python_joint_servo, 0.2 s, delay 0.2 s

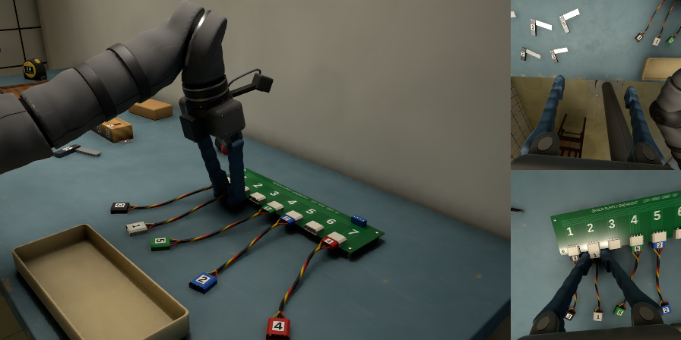R joints 44 -15 26 76 13 -122 37, 663 -277 23, 20 -6 -98, -27 -96 0, 19. L joints 94 24 -81 100 138 -124 98, 490 46 253, 0 0 -100, -38 -92 0, 124. Camera 121 -682 359, 77 50 -40, 55 -84 0
right.servo_j([0.760, -0.261, 0.449, 1.319, 0.230, -2.122, 0.638])
right.gripper.move(0.019)
left.servo_j([1.638, 0.410, -1.416, 1.747, 2.416, -2.159, 1.708])
left.gripper.move(0.124)

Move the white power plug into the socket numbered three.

right.servo_j([0.724, -0.257, 0.413, 1.368, 0.289, -2.185, 0.683])
right.gripper.move(0.000)
left.servo_j([1.639, 0.411, -1.416, 1.748, 2.416, -2.159, 1.709])
